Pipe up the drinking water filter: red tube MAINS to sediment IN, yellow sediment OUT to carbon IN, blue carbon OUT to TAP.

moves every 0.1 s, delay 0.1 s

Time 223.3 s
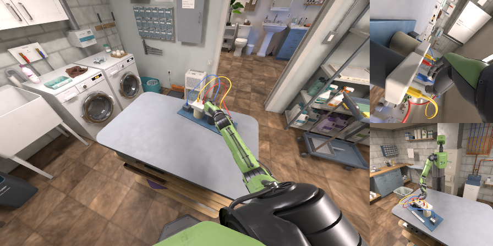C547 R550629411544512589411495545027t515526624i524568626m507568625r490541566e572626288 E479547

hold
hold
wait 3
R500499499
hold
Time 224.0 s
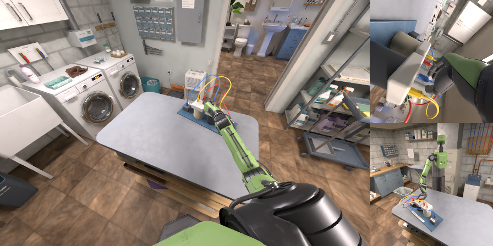C547 R550630411544512589411495545027t515526624i524568626m507568625r490541566e571626288 E479547

hold
R500500500
hold
Rt500503500i500495500m500496500
Rt500504500
Rt500504500i500494500m500496500
Rt500504500i500494500m500496500
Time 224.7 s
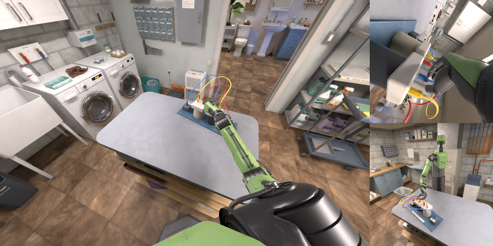C547 R550629411544512589411495545021t515528624i524564626m507565625r490541566e572626288 E479547

Rt500503500i500494499m500496500
Rt500503500i500499499m500495500
Rt500504500m500495500
Rt500504500i500501500m500495500
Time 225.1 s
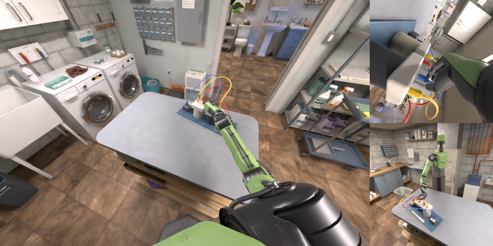C547 R550629411544512589411495544012t515532624i524559625m507560625r490541566e572626288 E479547

Rt500504500i500501500m500495500
Rt500504500m500495500
Rt500504500m500495500
Rt500499500m499494500
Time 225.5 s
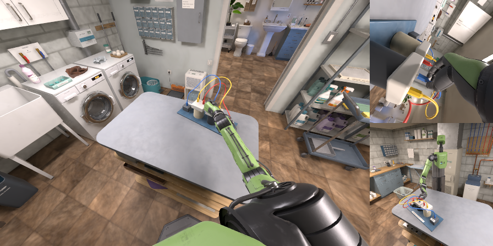C547 R550629411544512589411495544007t515536625i524561625m507555626r490541566e572626288 E479547

Ri500501500m499493499
Rt501518494i499493498m499491495r500500498
Rt503531487i498487496m499487491r500500497
Rt504534484i498487495m498485490r500500497
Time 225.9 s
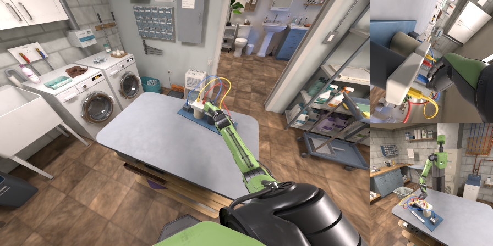C547 R550629411544512589411495544006t515535625i524560625m506552626r490541566e572626288 E479547

R500501500t504533484i498488495r500500497
R501508500499500500500t504537481i497486494m495481489r500500497
R502514500498501500500t505540478i497485493m496480487r500500497
R503520500496501500500t506544473i497482491m496477485r500500497
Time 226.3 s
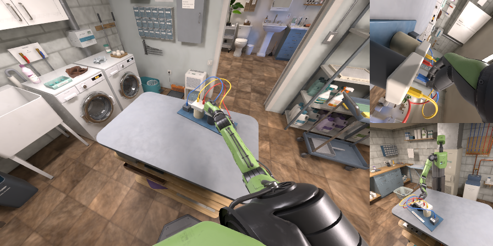C547 R550629411543512589411495544002t515538624i523557624m508553626r490541562e572626288 E479547

R504526501495502500500t508547469i497479490m497475483r500501497
R505530502495502500500t510550464i497477488m497473481r500501497
R507531502495502500500
R507532502494502500500r500501498
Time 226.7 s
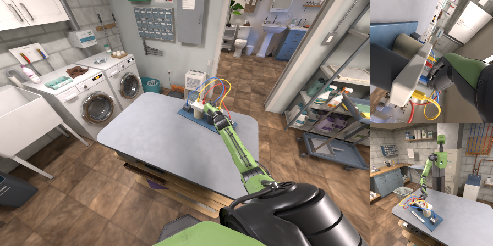C547 R550632413544513589411495545001t514538624i523558624m506553626r490541558e571627290 E479547

R506529502494502500500
R502506507499500500500r500501499
hold
hold
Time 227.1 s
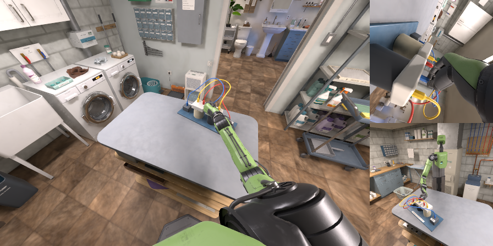C547 R550632413544512589411495545001t514539624i522558624m506553626r490542556e571627291 E479547

R502508503
hold
hold
R502507503
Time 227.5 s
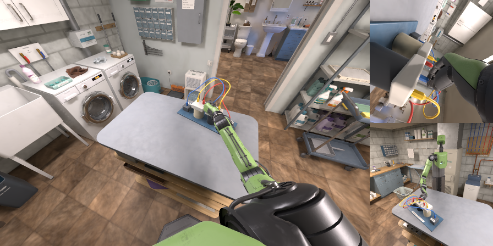C547 R550631413544512589411495545001t514539624i522557624m507553626r490543556e570627290 E479547

R502506502
R502505502
R502504502
hold
R501503501
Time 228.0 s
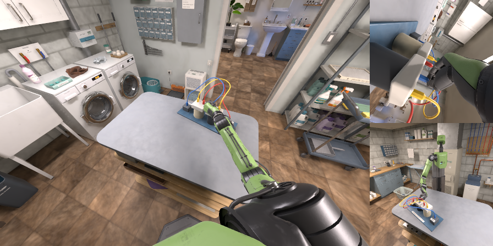C547 R550631412544512589411495545001t514539624i522557624m507553626r490543556e571627289 E479547

R501502501
R501501501
R501500501
R501499501i497478489
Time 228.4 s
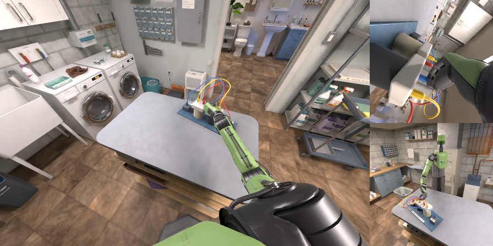C547 R550631412544513589411495545001t514539624i522556624m507554626r490543556e571627288 E479547

R501499501
R501499501
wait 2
Rt508548468i496481491m497474483
Rt504530485i498495498m498491493r500499503
Rt501492500i501518502m500518499r500499506
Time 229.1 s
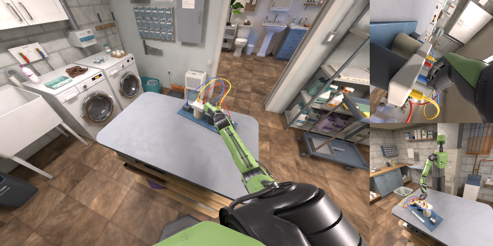C547 R550631411544513589411495545000t515539624i523555623m507554626r490543556e571627288 E479547

Rt500467501i502526502m500531500r500500507
Rt500460501i502531501m501533500r500499506
Rt500473500i500518500m500519500r500499504
Rm500506500r500498503
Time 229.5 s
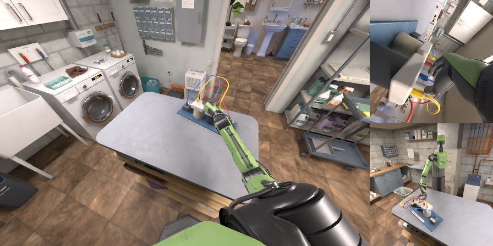C547 R550631411544513589411495545052t515514625i525581626m506583626r490542563e571627288 E479547

Rt501492499i499500500
Rt501492499m500499500
Rt501491499
Rt501489499
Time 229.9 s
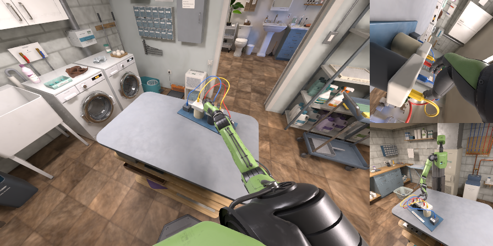C547 R550630412544513589411495545063t515510625i524588626m506589626r490540566e571627288 E479547

hold
R501500496t501488499
R498497489498499500500t501488499
R495488483t501488499
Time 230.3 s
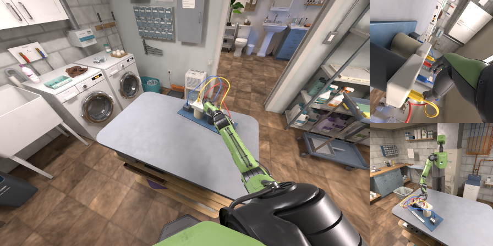C547 R549630411544513589411495545064t515508624i524588626m506588625r490540566e571627288 E479547

R494471481499500500500
R493454481500501500500t498488499
R492438478501502499500t491487499
R493439473501502499500t492495499
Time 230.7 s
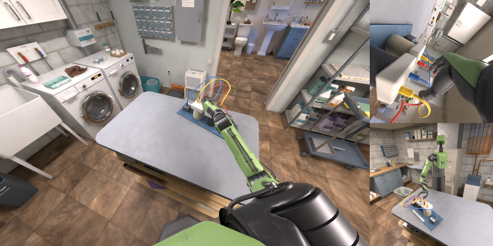C547 R546621404543515589410495544070t521502624i524588626m506588625r490540566e575626284 E479547

R494450470t498506501
R493461465t500508501
R491470457499499500500t501507501
R490478455499498500500
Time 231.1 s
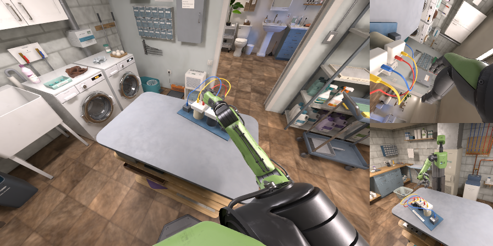C547 R544601394545513588411496546072t514500624i524588626m506588625r490540566e583621285 E479547

R492487463498498500500
R495495476
R498499490
hold
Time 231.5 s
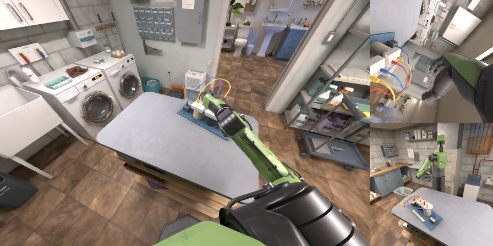C547 R540593376543515589410497544068t515505625i524588626m506588625r490540566e590618282 E479547

hold
hold
hold
hold
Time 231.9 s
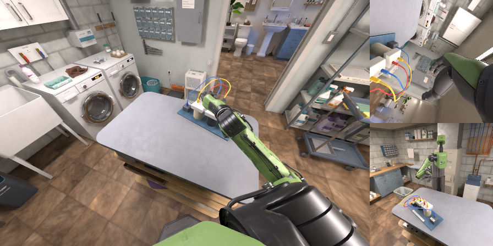C547 R540593375543516589410497544068t515505625i524588626m506588625r490540566e590618282 E479547

hold
R499501500
hold
hold
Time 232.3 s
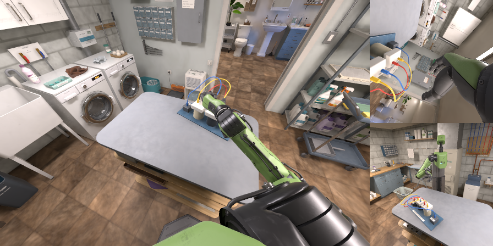C547 R540593375543516589410497544068t515505625i524588626m506588625r490540566e590618282 E479547

hold
hold
hold
hold
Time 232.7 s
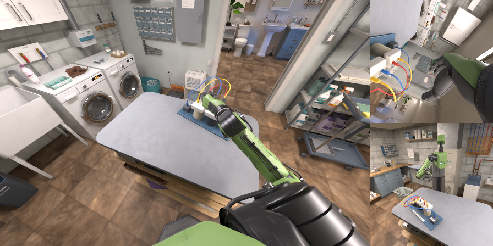C547 R540593375543516589410497544068t515505625i524588626m506588625r490540566e590618282 E479547

hold
hold
hold
hold
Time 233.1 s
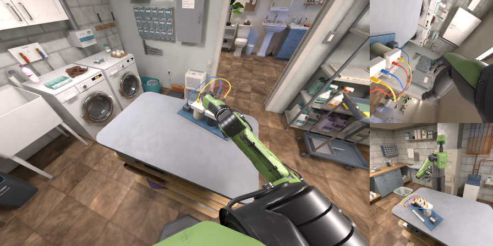C547 R540593375543516589410497544068t515505625i524588626m506588625r490540566e590618282 E479547

done
